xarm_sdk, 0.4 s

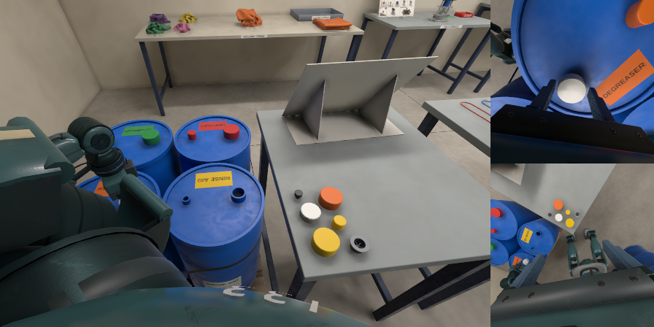R 414 46 478, 0 0 -100, 0 -100 0, 110. L 167 510 28, 0 0 -100, 29 96 0, 61. Base. Head 40 44. Camera 92 53 499, 55 46 -69, 64 -77 0
right.set_servo_cartesian([413.6, 45.9, 477.8, -180.0, 0.0, 0.0])
right.set_gripper_position(850)
left.set_servo_cartesian([166.6, 509.7, 28.2, -179.9, -0.2, 163.4])
left.set_gripper_position(471)
base.move(0.0, 0.0, 0.0)
head.move(40.0, 44.0)

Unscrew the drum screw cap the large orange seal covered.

right.set_servo_cartesian([413.8, 45.9, 477.8, -180.0, 0.0, 0.0])
left.set_servo_cartesian([166.2, 509.3, 28.3, -179.9, -0.2, 116.7])
base.move(0.0, -0.1, 0.0)
